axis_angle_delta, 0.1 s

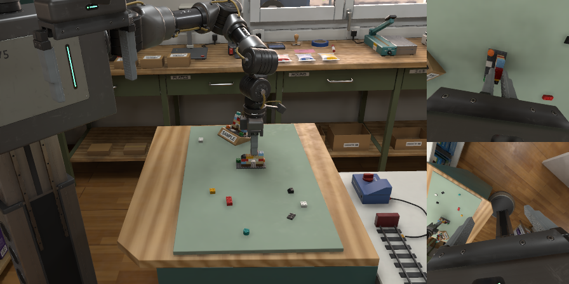R 455 -40 1362, 0 0 -100, 0 -100 0, 110. L 272 560 934, 0 0 -100, 67 -74 0, 15. Base. Camera 970 -316 1545, -63 63 -46, 72 70 -3

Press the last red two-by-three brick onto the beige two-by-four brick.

right position: 0.0 0.0 0.0
left position: 0.2 0.2 -0.6; gripper: 0.7
base: 0.0 0.0 0.0
